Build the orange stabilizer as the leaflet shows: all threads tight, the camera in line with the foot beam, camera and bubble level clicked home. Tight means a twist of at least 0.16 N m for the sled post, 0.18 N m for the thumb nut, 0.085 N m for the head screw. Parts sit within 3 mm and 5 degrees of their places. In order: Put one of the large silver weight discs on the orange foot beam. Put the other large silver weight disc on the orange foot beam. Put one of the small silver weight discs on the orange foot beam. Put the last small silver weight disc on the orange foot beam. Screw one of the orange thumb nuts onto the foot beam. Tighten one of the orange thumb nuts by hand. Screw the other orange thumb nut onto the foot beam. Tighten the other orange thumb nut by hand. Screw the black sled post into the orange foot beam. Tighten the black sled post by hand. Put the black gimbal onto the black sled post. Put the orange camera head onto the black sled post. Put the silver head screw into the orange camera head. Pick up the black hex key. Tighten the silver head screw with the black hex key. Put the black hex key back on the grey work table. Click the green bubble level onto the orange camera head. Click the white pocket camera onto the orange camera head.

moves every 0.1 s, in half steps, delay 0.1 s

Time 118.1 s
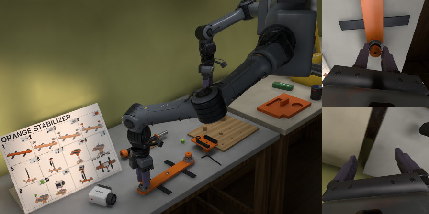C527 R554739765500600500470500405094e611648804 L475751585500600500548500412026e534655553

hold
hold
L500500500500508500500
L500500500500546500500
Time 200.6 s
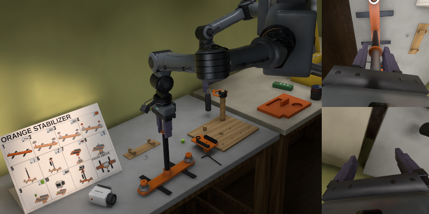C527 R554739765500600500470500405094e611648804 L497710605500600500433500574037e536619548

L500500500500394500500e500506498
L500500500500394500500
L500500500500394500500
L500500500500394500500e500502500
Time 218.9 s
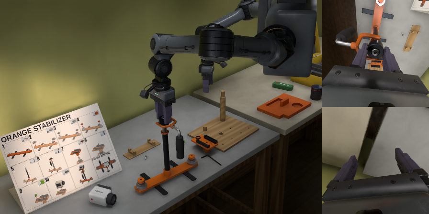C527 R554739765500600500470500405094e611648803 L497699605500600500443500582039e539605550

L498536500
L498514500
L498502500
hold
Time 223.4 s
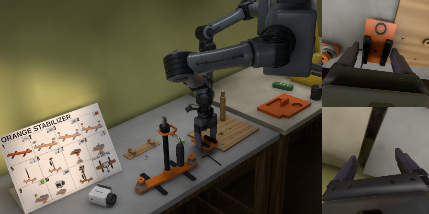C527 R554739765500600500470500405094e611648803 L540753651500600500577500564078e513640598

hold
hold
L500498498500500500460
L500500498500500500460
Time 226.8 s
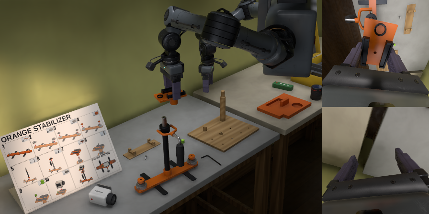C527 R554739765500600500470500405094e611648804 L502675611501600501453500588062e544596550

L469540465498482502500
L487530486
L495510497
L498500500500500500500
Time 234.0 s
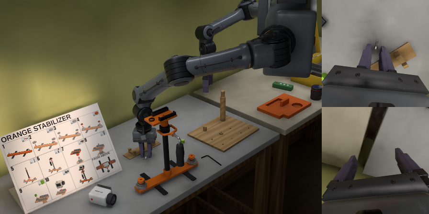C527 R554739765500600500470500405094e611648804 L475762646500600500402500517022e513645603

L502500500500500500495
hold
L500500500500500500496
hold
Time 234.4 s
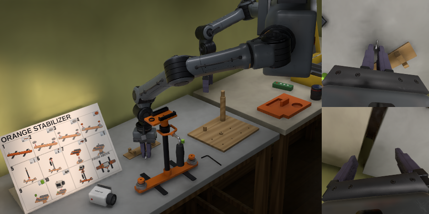C527 R554739765500600500470500405094e611648804 L475762646500600500401500517009e513645603

L500500500500500500497
hold
hold
hold
hold
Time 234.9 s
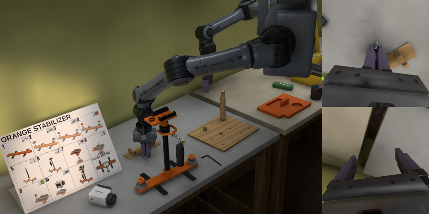C527 R554739765500600500470500405094e611648804 L475762646500600500401500517008e513645603

hold
L500478500
L497456496
L481446485
L469446473
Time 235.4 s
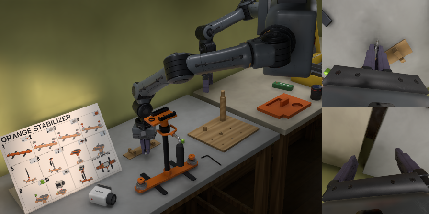C527 R554739765500600500470500405094e611648804 L472752644500600500402500517008e513640600

L454452460
L439460446
L432464441
L437468447
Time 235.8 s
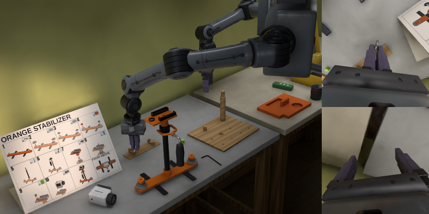C527 R554739765500600500470500405094e612648804 L459743633500600500401500517008e513636597

L464482468
L488494490
hold
hold
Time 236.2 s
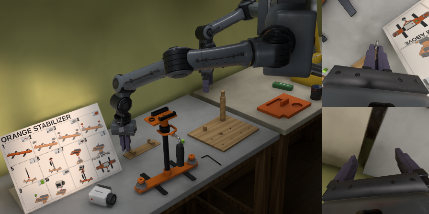C527 R554739765500600500470500405094e612648804 L456742630500600500402500517008e513636598

B500500501
B501503508
B503508522
B505513537
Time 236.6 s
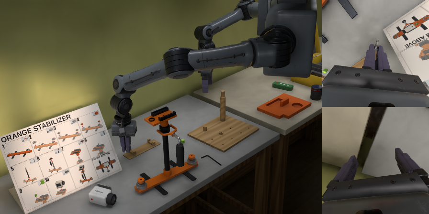C527 R551739762500600500473500404094e606648802 L456742625500600500401500514008e514636593

B507517550
B508521560
B509523566
B509524568
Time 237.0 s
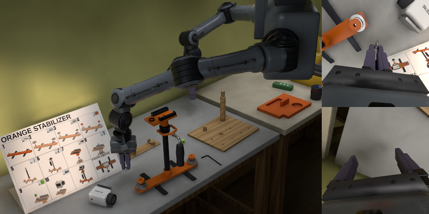C527 R528739739500600500491500400094e576648788 L459742586500600500400500496008e522636567

B509524567
B508522562
B507518554
B505514543
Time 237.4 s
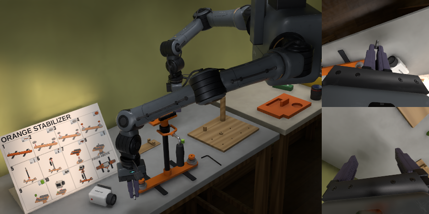C527 R509739709500600500510500401094e546648768 L471742547500600500403500477008e536636540

L501502506 B504510529
B502505514
hold
hold
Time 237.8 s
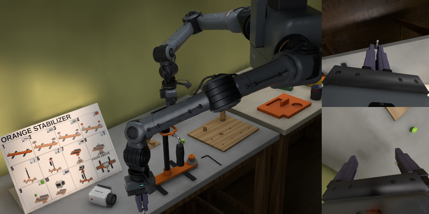C527 R504739701500600500516500401094e538648761 L476742536500600500404500472008e541636533

hold
hold
hold
hold
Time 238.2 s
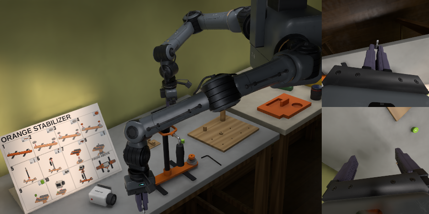C527 R504739701500600500516500401094e538648761 L476742537500600500404500472008e541636533

L507454525519502503500e526484463
L513408550535504504500
L514390552542506504500
L515390558544506506500
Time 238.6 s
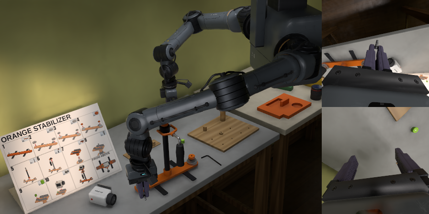C527 R504739701500600500516500401094e538648761 L478723547497597525403504476008e548629523

L515388560544506506500
L515388558542506506500
L515388558542506506500
L515388558544506506500
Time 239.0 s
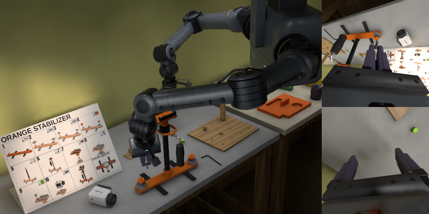C527 R504739701500600500516500401094e538648761 L482701558495586550402505481008e559625513

L515386560546506508500e541492470
L518390564546504508500
L522406575547504510500
L527428589549504509500
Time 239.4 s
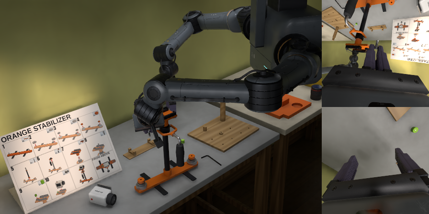C527 R504739701500600500516500401094e538648761 L486678573492564576401505486008e568626506

L531458602550504509500
L535486609549504511500
L537506609547504512500
L533518602543502510500e513570502
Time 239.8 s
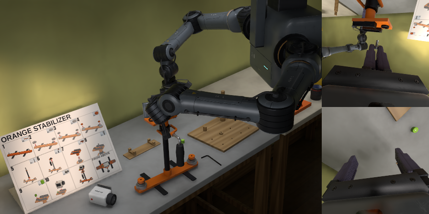C527 R504739701500600500516500401094e538648761 L493674596492533594400502491008e574642503

L524534573530500507500
L513544538517500503500
L507530515
L503512504
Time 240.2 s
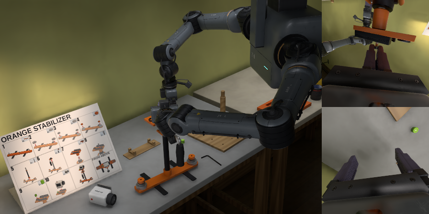C527 R504739701500600500516500401094e538649761 L497681607491518598400500491008e574650504

L500502500502498500500
hold
L500500502500500500500
hold
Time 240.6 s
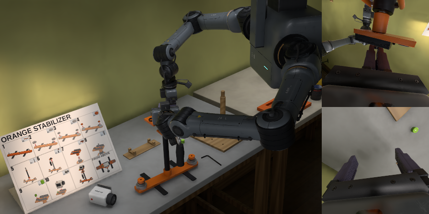C527 R504739701500600500516500401094e538649761 L497681607491518598400500491008e574651504

L500506500
L502510500
L502508502
hold
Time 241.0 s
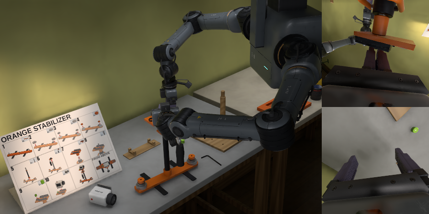C527 R504739701500600500516500401094e538649761 L497683607491518598400500491008e574651504

hold
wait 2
L500498498
hold
hold
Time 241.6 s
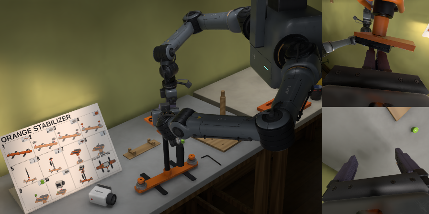C527 R504739701500600500516500401094e538649761 L497683607491518598400500491008e574651504

hold
L500504500
L500506500
L500508500
L500506500
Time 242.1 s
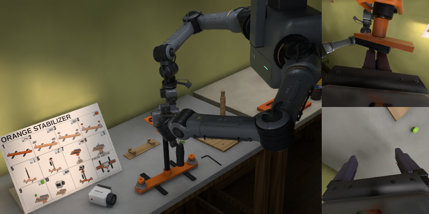C527 R504739701500600500516500401094e538649761 L497684607491518598400500491008e574652505

hold
hold
L498500500500500500507
hold
L500500500
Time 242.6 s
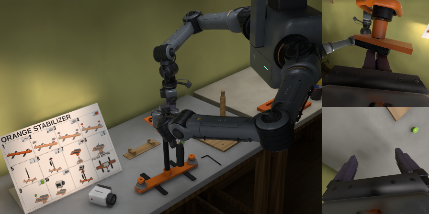C527 R504739701500600500516500401094e538649761 L497684607491518598400500491008e574652505

hold
hold
hold
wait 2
L520480500491500496503
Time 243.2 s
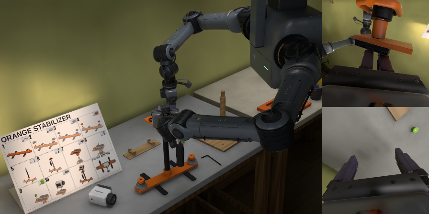C527 R504739701500600500516500401094e538649761 L497684607491518598400500491015e574652505

L542464504480498492500
L564480529469496487500
L584508558460496481500
L587534565454494480500
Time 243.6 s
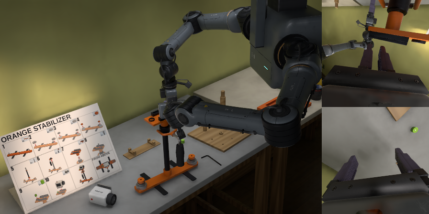C527 R504739701500600500516500401094e538649761 L508680611491536593401506488018e577644502

L578554557452492481500e457472518
L567576544452490481500e437480532
L555594534450490483500
L548608528452490484500
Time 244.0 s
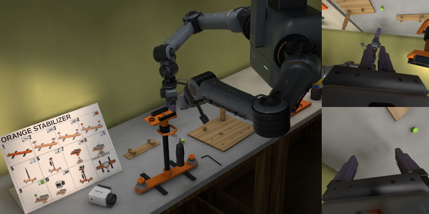C527 R504739701500600500516500401094e538649761 L525694623493568573404514477018e564641509

L543612523454488484500
L541614521453486486500
L539612521453486488500e409520611
L541612521453486488500e416524628
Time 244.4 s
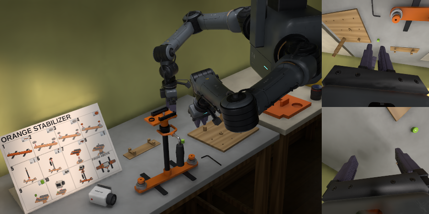C527 R504739701500600500516500401094e538648761 L535720628496590543408513463018e545646529

L540610519453486490500e429534643
L542608521454486492500e438522660
L540598519456486494500e453508661
L522558510473490497500e477502606
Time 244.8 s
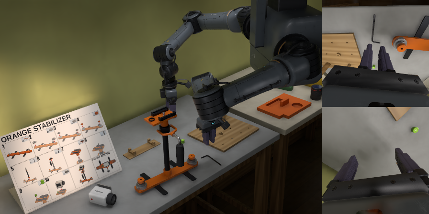C527 R504739701500600500516500401094e538648761 L544744632500600508414504450018e532651563

L507518503490496500500
L499500496498500500500
hold
L500504502
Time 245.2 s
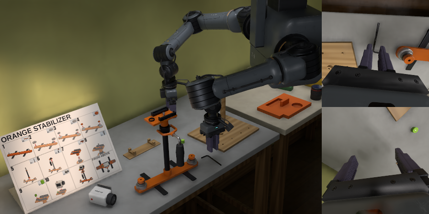C527 R504739701500600500516500401094e538648761 L545749633500600500415500447018e531651567

L502528500
L502550498
L500548500
L498536502
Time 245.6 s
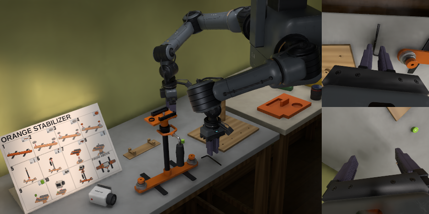C527 R505739701500600500516500401094e538648761 L546757633500600500415500447018e533657568

L500526502
L500518500
hold
hold
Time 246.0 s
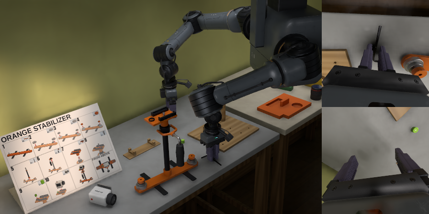C527 R504739701500600500516500401094e538648761 L546762633500600500415500447018e533659568

L500500500500500500495
hold
hold
hold
L500500500500500500495
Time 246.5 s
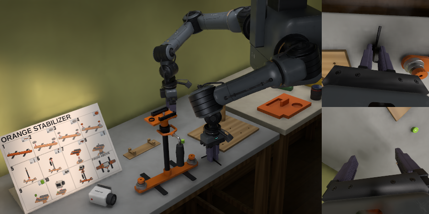C527 R504739701500600500516500401094e538648761 L546762633500600500415500447013e533659568

L500500500500500500496
L500500500500500500497
L500500500500500500497
hold
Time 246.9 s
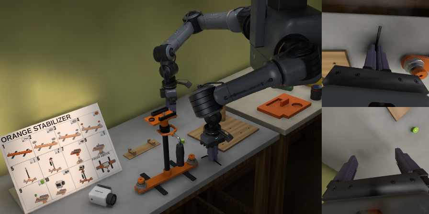C527 R504739701500600500516500401094e538648761 L546762633500600500415500447005e533659568

L500500500500500500497
hold
hold
L500500500500500500504
hold
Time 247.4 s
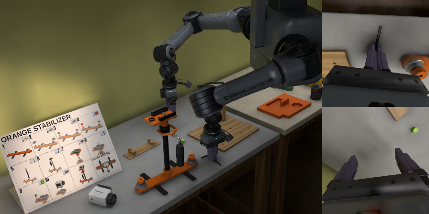C527 R504739701500600500516500401094e538648761 L546762633500600500415500447005e533659568

hold
hold
hold
L500470500
L498440498502500502500e490460490
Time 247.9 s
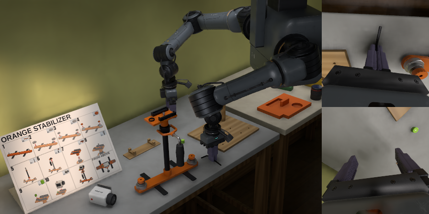C527 R504739701500600500516500401094e538648761 L546761633500600500415500447005e533658568

L481420495508498511500
L462408493516494519500
L451398489523492526500
L445396488528492531500e516442410
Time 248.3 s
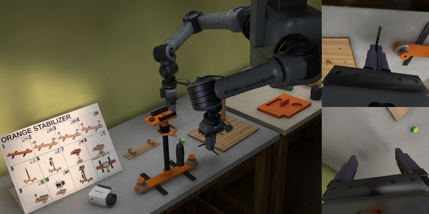C527 R504739701500600500516500401094e538648761 L540742632489599509417496445005e532646556

L441394489531492533500e525444406
L441392489533492533500e539454403
L441392489533492533500e549466403
L443392488533492533500e558474406
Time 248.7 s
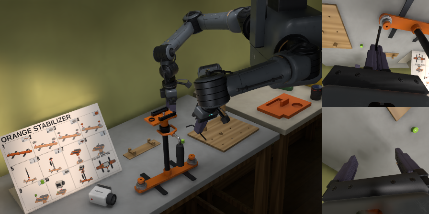C527 R504739701500600500516500401094e538649761 L527718629465588530422490438005e540635535

L443390488533492533500
L443390488534492532500
L443388488534494532500
L443388486534494530500e577514431
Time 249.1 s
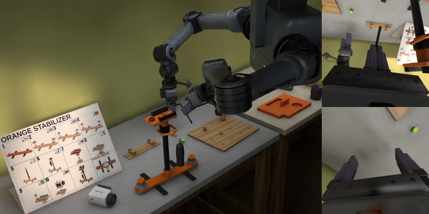C527 R504739701500600500516500401094e538648761 L515693627443567548429489431005e555634516

L443388486536494530500e573512442
L444390484536496532500
L451410477538498531500
L459436465538498531500
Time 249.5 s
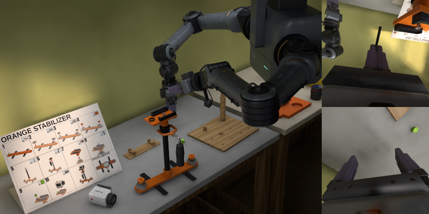C527 R504739701500600500516500401094e538648761 L503669624429538560433493426005e570638505

L471474434538498531500
L483510410536496530500
L492538422525496524500
L496548456513498514500e529526494
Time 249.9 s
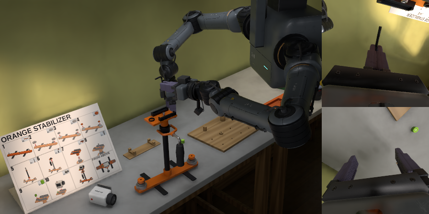C527 R505739701500600500516500401094e538648761 L497665609424506564436500424005e588650498

L497534482
hold
L500504500
hold
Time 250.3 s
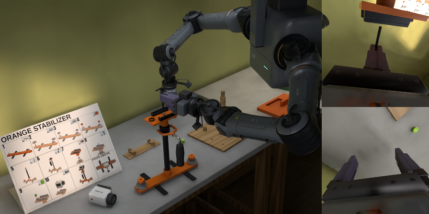C527 R504739701500600500516500401094e538648761 L497671605423500564436500423005e589651498

hold
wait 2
L500500502
hold
hold
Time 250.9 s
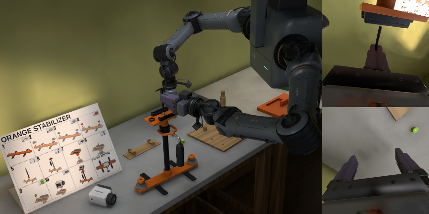C527 R504739701500600500516500401094e538649761 L497671606423500564436500423005e589651499

hold
L500508498
L500514498
L500510500
hold
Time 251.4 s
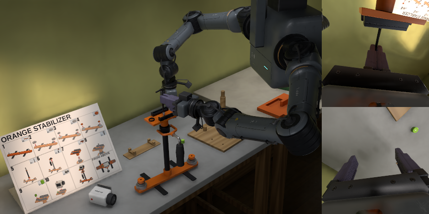C527 R504739701500600500516500401094e538649761 L497673605423500564436500423005e588652499

hold
L500502500
L500504500
L500506500
L500506500
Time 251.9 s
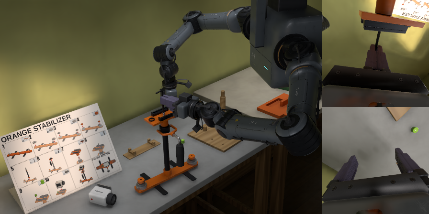C527 R504739701500600500516500401094e538649761 L497673606423500564436500423005e588653499

hold
L498504500500500500500
hold
hold
L498504500500512500500
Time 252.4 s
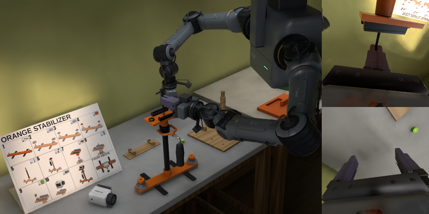C527 R504739701500600500516500401094e538649761 L497673605423500564436500423005e588653499

L498504500500526500500
L498504500498530500500
L498498500500530500500
L498498500500530500500
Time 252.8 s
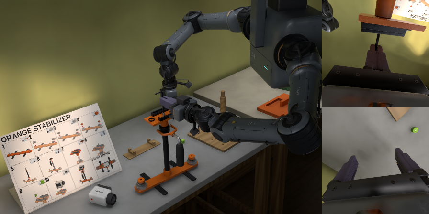C527 R504739701500600500516500401094e538649761 L497674606436500577423500436005e589650498

L498498500500528500500
L500498500500528500500
L500498500500530502500
L500498500500530502500e473490507
